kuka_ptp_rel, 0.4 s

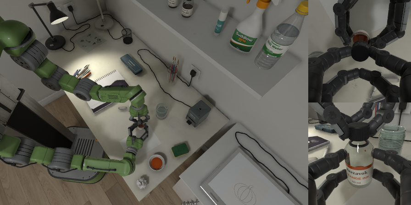R joints -2 11 28 42 111 -94 20, 579 61 81, 15 98 -15, 99 -15 -1, 34, tips 18 -25 145, 18 25 146, -18 25 146, -18 -25 146. L joints -13 15 55 45 115 153 139, 577 82 139, 0 -1 -100, -98 -19 0, 19, tips 18 18 145, 18 -17 145, -18 -5 141, -18 5 141. Torso joints 634. Camera 707 -339 1081, -6 49 -87, 99 10 -1

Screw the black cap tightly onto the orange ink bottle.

R: GRIP(19.7)
L: PTP_REL {A1 0.22, A2 1.23, A3 1.14, A4 -4.07, A5 3.26, A6 -3.69, A7 -16.51}
L: GRIP(3.8)
